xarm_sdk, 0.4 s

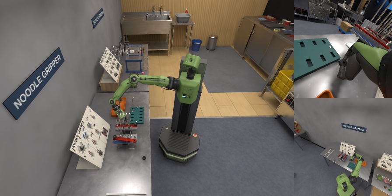R 403 -508 812, -10 17 -98, 58 81 9, 13, tips 18 27 106, 17 65 108, 6 44 68, -10 41 60. Base. Camera 1309 45 1973, -71 -26 -65, -33 94 -2
arm.set_servo_cartesian([402.7, -508.4, 811.7, 175.0, -10.2, 145.1])
arm.set_gripper_position(112)
arm.move_thumb(17.8, 26.7, 106.5)
arm.move_index(17.4, 65.1, 108.1)
arm.move_middle(6.2, 43.6, 67.7)
arm.move_ring(-9.8, 41.0, 60.3)
base.move(0.0, 0.0, 0.0)

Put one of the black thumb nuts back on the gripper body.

arm.set_servo_cartesian([471.0, -513.9, 887.3, 174.4, -10.4, 127.7])
arm.set_gripper_position(84)
arm.move_thumb(17.5, 27.9, 105.5)
arm.move_index(18.5, 60.5, 105.9)
arm.move_middle(6.3, 43.6, 67.8)
arm.move_ring(-9.8, 41.0, 60.4)
base.move(-0.1, 0.0, 0.0)
